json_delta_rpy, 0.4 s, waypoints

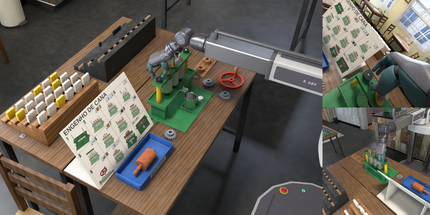R 860 90 243, 0 0 -100, 92 38 0, 26, tips 15 26 122, 24 67 123, 6 66 123, -7 29 65, -17 31 57. Base. Camera 215 1208 1324, 35 -62 -70, -87 -49 0

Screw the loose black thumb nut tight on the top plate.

{"arm": {"position": {"x": -26.9, "y": 34.1, "z": -0.4}, "rotation": {"roll": 0.4, "pitch": 0.2, "yaw": -0.1}, "grip": 0.30, "thumb": {"thumb_x": 1.3, "thumb_y": 0.3, "thumb_z": 0.2}, "index": {"index_x": 0.0, "index_y": 0.9, "index_z": 0.0}, "middle": {"middle_x": 0.0, "middle_y": 3.6, "middle_z": 0.0}, "ring": {"ring_x": -1.1, "ring_y": 2.0, "ring_z": 9.4}, "little": {"little_x": -0.4, "little_y": 0.2, "little_z": 8.2}}}
